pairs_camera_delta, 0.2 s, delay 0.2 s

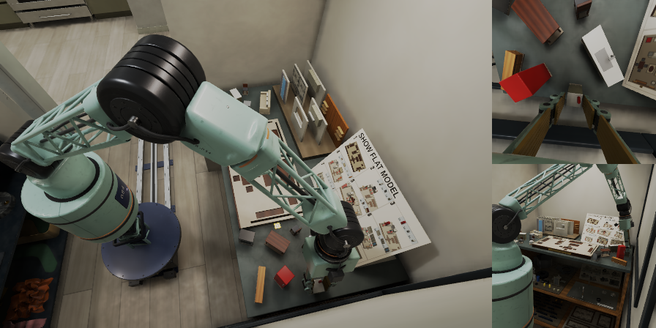R 233 392 784, 5 74 67, 99 -13 7, 47. Base. Camera 949, -1 -54 -84

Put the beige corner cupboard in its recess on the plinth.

position x=+0 y=+6 z=+12 rotation rx=+0.0 ry=+0.2 rz=-0.3 | base forward=+0 left=+0 turn_left=+0.0
